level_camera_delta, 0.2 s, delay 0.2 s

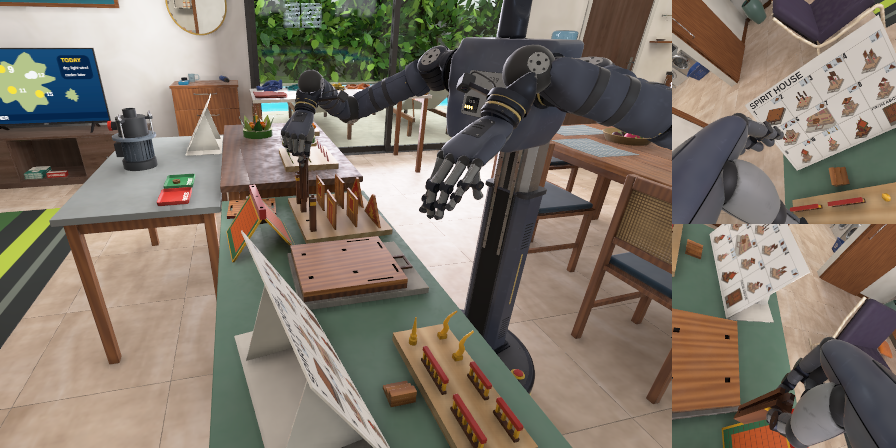R -88 335 1070, 0 100 1, -32 1 -95, 6, tips 15 31 124, 16 59 125, 6 45 63, -11 43 56, -22 42 51. L 195 250 596, 0 100 0, 85 0 52, 96, tips 15 12 123, 21 -106 124, 4 -106 125, -13 -107 122, -28 -104 102. Base. Camera 632, 0 44 90, 100 -1 0

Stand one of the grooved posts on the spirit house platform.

R501533444499465500494t502516495i503484494m500499501r500500500l500500500 L500500500 B500500500
